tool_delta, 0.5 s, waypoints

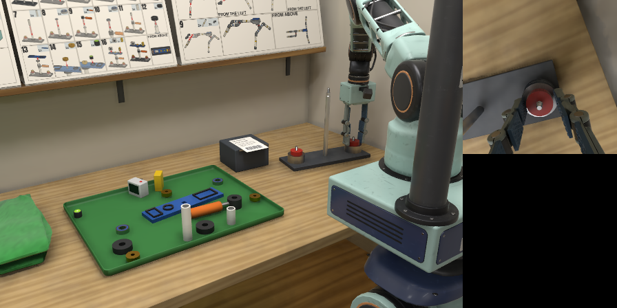R 387 507 1421, 0 100 0, 93 0 36, 44. Base. Camera 568, -1 36 93, 100 2 0

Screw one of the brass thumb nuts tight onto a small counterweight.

R499499484500500500506 B500500500
